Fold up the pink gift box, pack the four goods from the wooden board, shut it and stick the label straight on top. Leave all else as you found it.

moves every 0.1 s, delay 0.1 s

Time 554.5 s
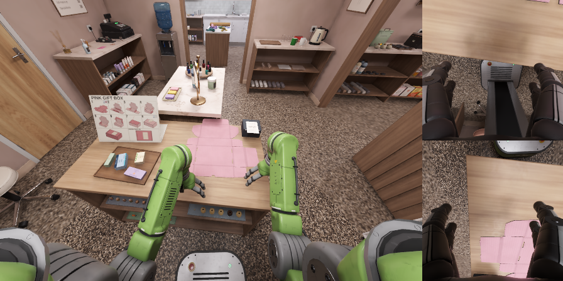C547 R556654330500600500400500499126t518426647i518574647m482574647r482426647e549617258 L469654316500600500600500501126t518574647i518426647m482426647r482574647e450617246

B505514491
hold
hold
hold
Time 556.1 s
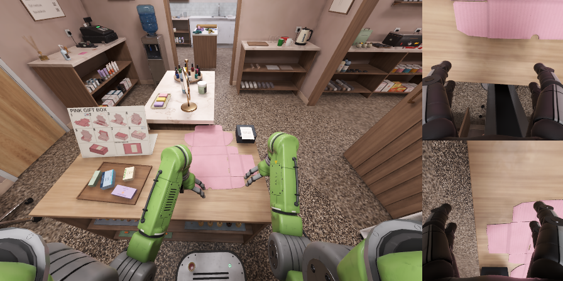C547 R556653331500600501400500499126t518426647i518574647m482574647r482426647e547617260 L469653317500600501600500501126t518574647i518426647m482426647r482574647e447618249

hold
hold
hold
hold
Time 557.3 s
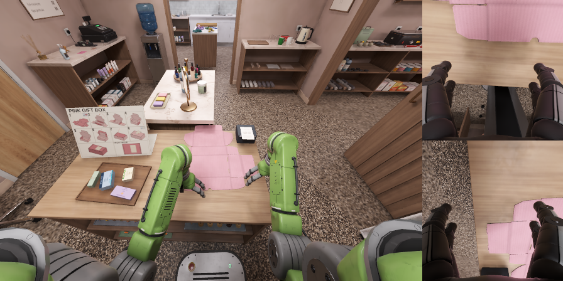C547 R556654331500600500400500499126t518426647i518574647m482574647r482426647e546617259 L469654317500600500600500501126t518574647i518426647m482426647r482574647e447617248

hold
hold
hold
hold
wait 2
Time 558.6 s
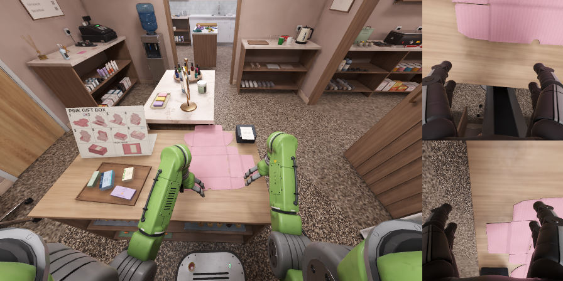C547 R555654331500600500400500499126t518428647i518572647m482572647r482428647e546617259 L468654317500600500600500508126t518573647i518427647m482427647r482573647e447618248

R493501502500500502500t500511500i500489500m500489500r500511500 L485502504500468499500t500489500i500511500m500511500r500489500
R489502504500500502500t500508499i500489499m500489499r500511499 L482503505500461498500t500492500i500511500m500511500r500489500
R485503506500500503500t500506500i500489500m500489500r500511500 L480503506499457498500t500494500i500511500m500511500r500489500
R484504507500500504500t500505500i500489500m500489500r500511500 L480503506498455498500t500495500i500511500m500511500r500489500
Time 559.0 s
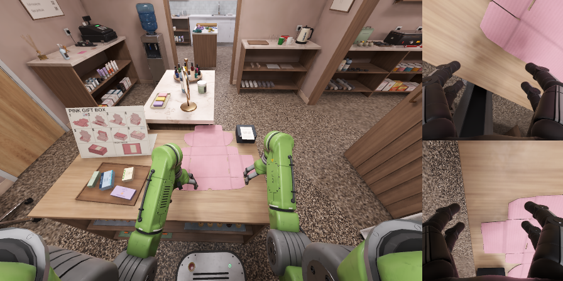C547 R551655333497600499400497499100t518441647i518557647m482557647r482443647e546618260 L461655319503600500583497555101t518559647i518442647m482442647r482558647e447621249

R484504507501500504500t500506500i500488499m500488499r500512499 L480503506498455499500t500495500i500511500m500511500r500489500
R484504507501500503500t500507500i500489496m500489496r500511496 L480503506498455499500t500493500i500511496m500511496r500489496
R484504506500500503500t500508500i500488490m500488490r500512490e498501506 L480503506498455499500t500492500i500511492m500511492r500489492
R484503506500500504500t500509499i500487485m500487485r500513485e498497505 L481503506498456499500t500491499i500512486m500512486r500488486
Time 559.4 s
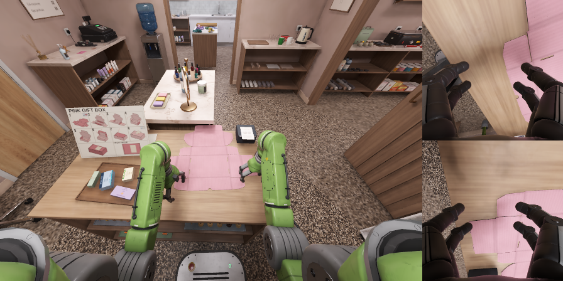C547 R544657336492600500400492499077t518449647i518542644m482542644r482458644e545620263 L453656322506600500529499596079t518551647i518457645m482457645r482543645e446622250

R485503507501500504500t500509496i500490488m500490488r500510488e498498505 L483502506498455498500t500491496i500511487m500511487r500489487
R488503505501500503500t500509492i500497493m500497493r500503493 L488502508497455498500t500491492i500504493m500504493r500496493
R492502503t500509489i500499498m500499498r500501498 L493502511496455498500t500491490i500503497m500503497r500497497
R494501502500500501500t500510490i500498499m500498499r500502499 L499502514496455498500t500490488i500499500m500499500r500501500
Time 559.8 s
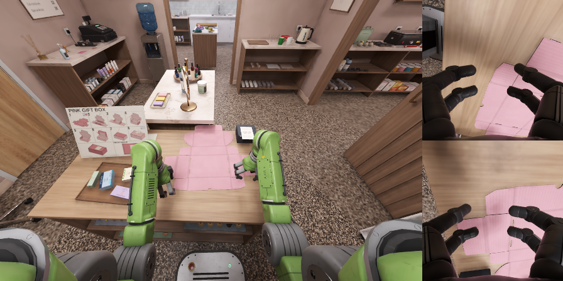C547 R539658339488599500401488499055t518460643i518531631m482531631r482469631e545620265 L447657325509600500471502596057t518541643i518468632m482468632r482532632e445623254

R495500502500500502500t500509499i500492498m500492498r500508498 L504502515496455499500t500490497i500507497m500507497r500493497
R497500500t500497504i500499500m500499500r500501500 L506501515495455499500t500502502i500501499m500501499r500499499
R499500499t500498500i500502501m500502501r500498501 L506500515495456498500t500501499
Rt500501495i500501500m500501500r500499500 L505500514496459498500t500499497i500503499m500503499r500497499
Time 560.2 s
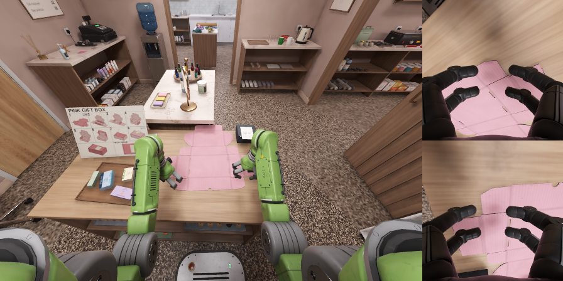C547 R536659340486599500401486499042t518469637i518527630m482527630r482473630e545620266 L448659332511599500418509556043t518531636i518472630m482472630r482528630e445624260

Rt500507495i500492497m500492497r500508497 L504500512497463498500t500491496i500512496m500512496r500488496
Rt500502495i500501500m500501500r500499500 L503500509497473499500t500498497i500499501m500499501r500501501
L502500505498483499500i500495502m500495502r500505502
L501500502499492499500
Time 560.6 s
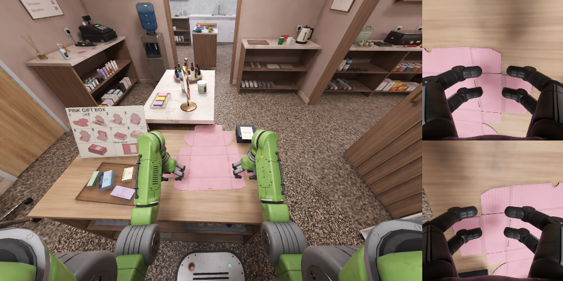C547 R536659340486599500401486499040t518471631i518526629m482526629r482474629e545620266 L450659338513599500401513503037t518528632i518475629m482475629r482525629e445625266

hold
L500499499501500500500
hold
hold
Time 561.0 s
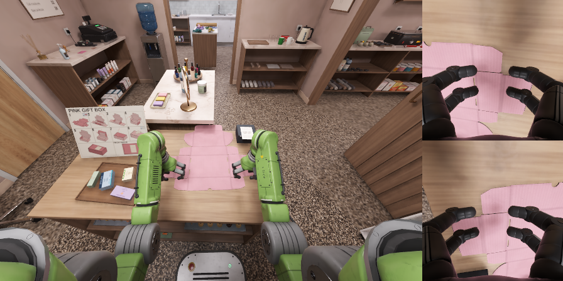C547 R536659340486599500401486499045t518469630i518530630m482530630r482470630e545620266 L450659338514599500401514498044t518530631i518470631m482470631r482530631e444625266

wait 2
R500501499 L500501499
R500508499e499507500 L500508499e500505500
R500516499e500513499 L500517499e500513499
R500521499e500518500 L500520499e500518500
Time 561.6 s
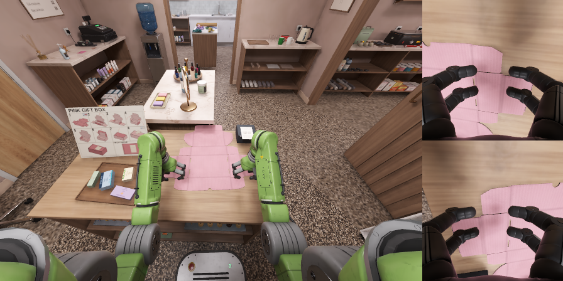C547 R536660340486599500401486499045t518469630i518530630m482530630r482470630e545621266 L450660338514599500401514498044t518530631i518470631m482470631r482530631e444626266

R500519499e500519500 L500518499e500519501
R500518500e500519501 L500518499e500519501
R500518499e500519501 L500518499e500518501
R500515499e500517501 L500514499e500516501
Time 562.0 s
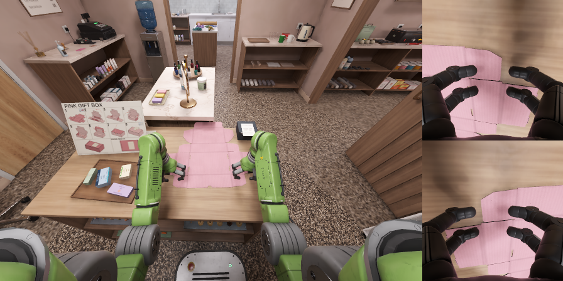C547 R536661340486599500401486499045t518469630i518530630m482530630r482470630e544621266 L450661338514599500401514498044t518530631i518470631m482470631r482530631e444626266

R500507499e499511502 L500507499e499510502
R500501499e500503501
Re499500501 Le500500502
L500500499
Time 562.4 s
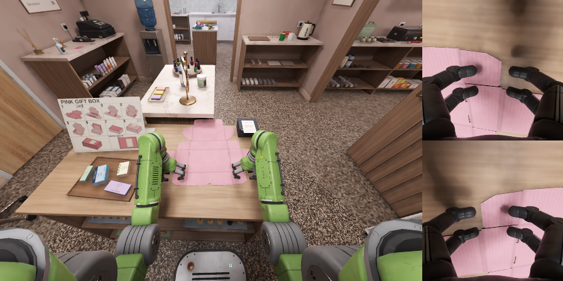C547 R536660340486599500401486499045t518469630i518530630m482530630r482470630e544621266 L450660338514599501401514498044t518530631i518470631m482470631r482530631e444625266

hold
hold
R501506500 L502506500
R503512501500499499500 L503514500
R503506501 L503514500
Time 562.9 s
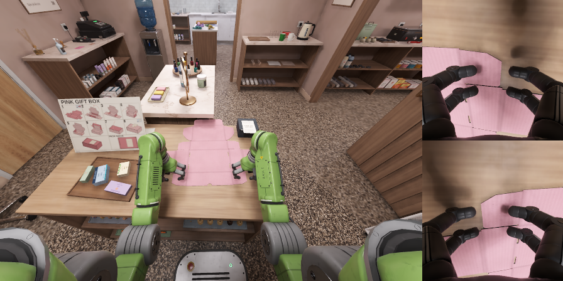C547 R536661340486599500401486499045t518469630i518530630m482530630r482470630e545622266 L450661338514599501401514498044t518530631i518470631m482470631r482530631e445627266

R501499500501500500500 L502507500500499500500
hold
R500500498 L500501498
R500501499
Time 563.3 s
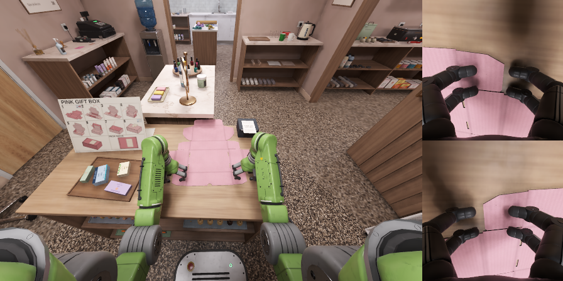C547 R537663340486599500401486498045t518469630i518530630m482530630r482470630e545623266 L451665339514599501401514498044t518530630i518470631m482470631r482530630e445629266

R500502500 Lt500501501
hold
Lr500501501
hold
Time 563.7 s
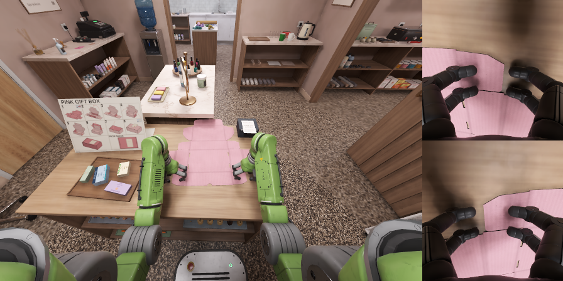C547 R537663340486599500401486498045t518469630i518530630m482530630r482470630e545623266 L451664339514599501401514498045t518530630i518470631m482470631r482530630e445629266

hold
R499503498
R498506498 L500502497
R496504498 L503502497
R494501499 L506501497t500501501r500502501e501497498
R492501499t500500501 L508502498
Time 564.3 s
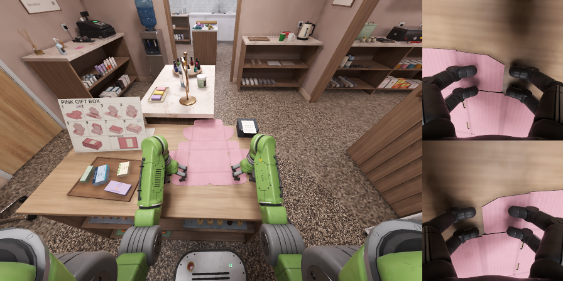C547 R536665340487599500401487498045t518469630i518530630m482530630r482470630e544624266 L451664339513599501401513498045t518531630i518470631m482470631r482530631e445629266

R492501499 L509501499
R494498499 L507499499
R496495499t500501501r500500501 L504496499t500500501i500501500m500501500r500499500
R496491499t500501501i500499500m500499500r500501500 L504491499t500496499i500505499m500505499r500494498
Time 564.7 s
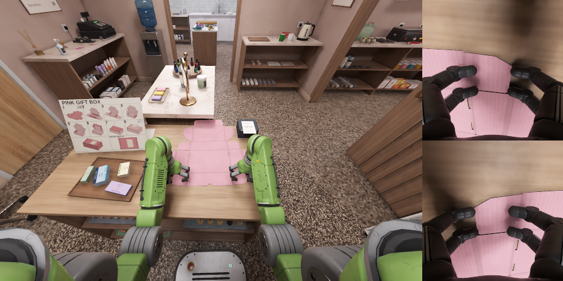C547 R534665340487599500401487498046t518468631i518530630m482530630r482468631e544625266 L454665339513599501401513498048t518533631i518470631m482470631r482533631e446629266

R496486499t500504499i500496499m500496499r500505498 L504486499t500494498i500506498m500506498r500492497
R494483498t500506498i500494498m500494498r500508497 L506484498
R492483498i500494498m500494498r500509497 L508483498i500503499m500503499
R490484498 L510484499t500496499i500501500m500501500r500495499
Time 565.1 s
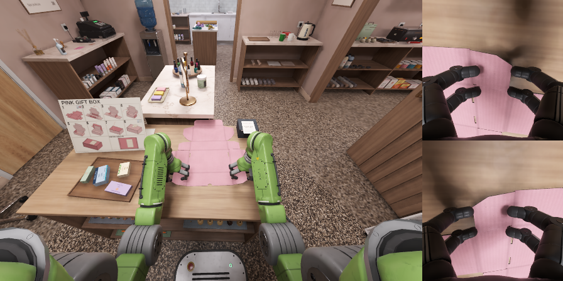C547 R533660340487599501401487498045t518466632i518527630m482527630r482467631e544622266 L455660338513599501401513497042t518533631i518475629m482475629r482532631e446626266

R488485498i500499500m500499500r500506498 L512485499t500497499i500498500m500498500r500496499
R487487499t500504499i500502501m500502501r500504499 L514487499i500497501m500497501r500497500
R488489499t500502500i500503501m500503501r500502500 L512489499t500498500i500497501m500497501r500498500
R500494499i500504501m500504501r500501501 L499495498i500497501m500497501r500499500
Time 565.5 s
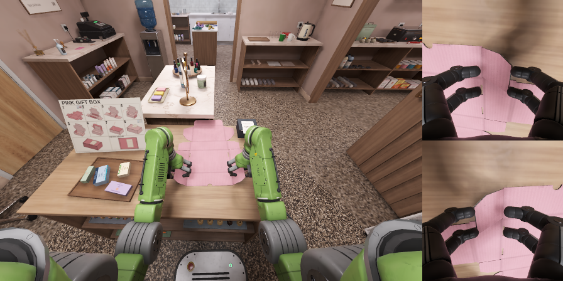C547 R530654340487599501401487498040t518468630i518524629m482524629r482469630e542618268 L458654339513599501401513497042t518533631i518475629m482475629r482531630e447621267

R514502499t500501501r500500501 L485502498
R520513500i500504501m500504501r500499501 L480513499i500497501m500497501
R518524499e505510496 L482524498
R509528499 L492528498
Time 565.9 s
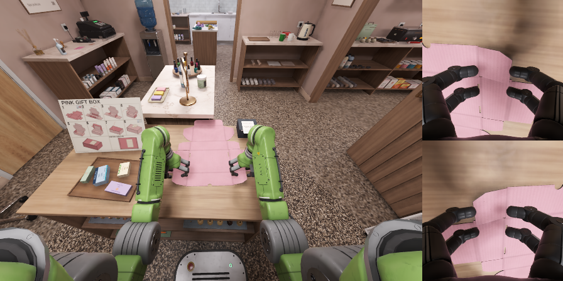C547 R533655340486599500401486498043t518469631i518528630m482528630r482470630e544618267 L454654338514599500401514498044t518531631i518472630m482472630r482530630e446621266

R498524499 L502524499m500499500
R487512500 L513513500
R481502499 L520502500
R480491498500500502500 L520491499500500498500
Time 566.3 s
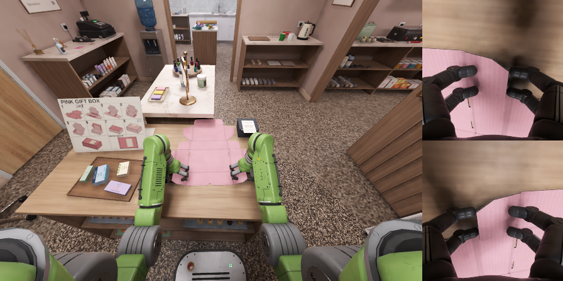C547 R533663340486599500401486498044t518469631i518530630m482530630r482470631e544622265 L455663338514599500401514498045t518531631i518470631m482470631r482530630e446627266

R481483498500500504500 L519483499500500496500
R481481498500500506500 L519481499500500494500
R480483498500500507500 L520483500500500493500r500500501
R478488499500500507500 L522488500501500493500
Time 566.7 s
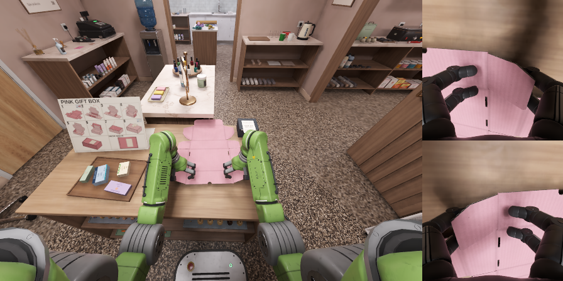C547 R524658339482598500402482498045t518469631i518530630m482530630r482469631e542620267 L463658338519598500402519497045t518531631i518470631m482470631r482531630e447625267

R475494499500499508500 L525494500501500493500
R475502498499499509500t500501499r500503499 L525501500500500492500r500497500
R478508498499500508500 L522507500500500491500t500498499r500497499
R484512499500500505500 L516512500
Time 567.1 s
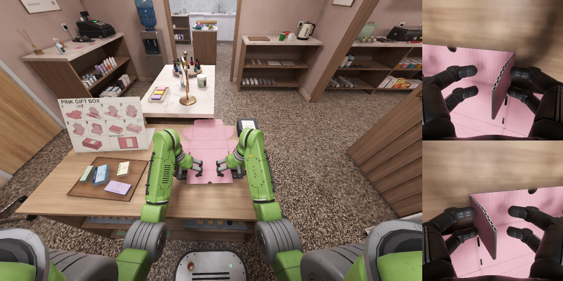C547 R514655339470596499404470497046t518468631i518530630m482530630r482469631e541622268 L474655339529596501404529498047t518532631i518470631m482470631r482532631e448627269

R490514499t500502499r500501500 L510514499
R495513499t500501500 L505513499
R499510499 L501510499
R500505499t500499500 L500505499
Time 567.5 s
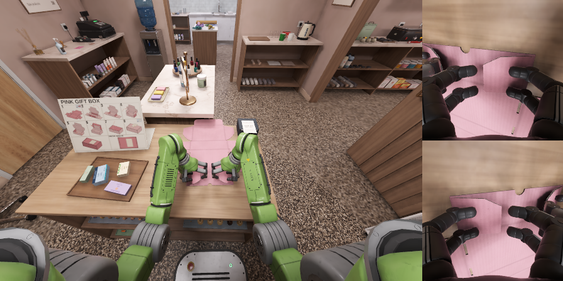C547 R509660339467594499406467497044t518470630i518530630m482530630r482470630e541627268 L479660339534594501406534498044t518530630i518470631m482470631r482530630e449634269

Rt500499501 L499501499t500501501
R501496499500501499500t500498501r500499501 L499496499500500501500r500501501
R504488499500501496500 L497488499500500504500r500502501
R508475500501500493500t500498501r500499501 L492474499500500507500t500502501
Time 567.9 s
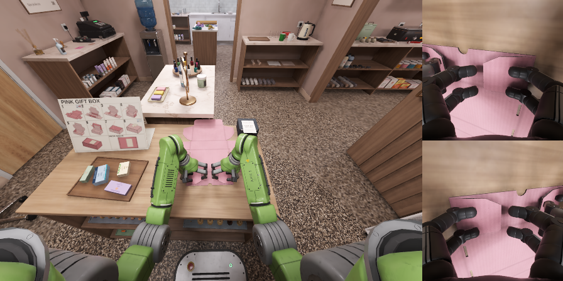C547 R509661339467595499406467498044t518470630i518530630m482530630r482470630e541627268 L479661339533594501406533498044t518530630i518470631m482470631r482529630e449634269

R512465500500500491500t500500501r500499501 L487464499500500509500t500501501
R517462504500500491500 L482463504500500509500t500500499
R521466512500500492500t500501500 L478467511499501508500t500499500
R523478524500500494500r500500499 L476477522499500506500
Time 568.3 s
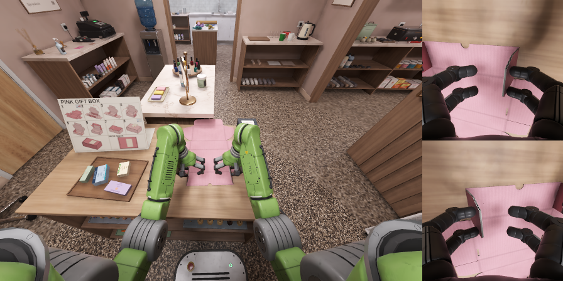C547 R513650340477597500403477498045t518469631i518530630m482530630r482470631e540616270 L475650339523597501403523498045t518531631i518470631m482470631r482531631e450619270

R523489534500500496500e501489516 L476488532500500504500e497475526
R520499539500500497500e502487533 L478500539500500503500e496484531
R518505541e502489537 L481506540501500502500e496491534
R515512540501500498500e502495534 L484512539e496497532
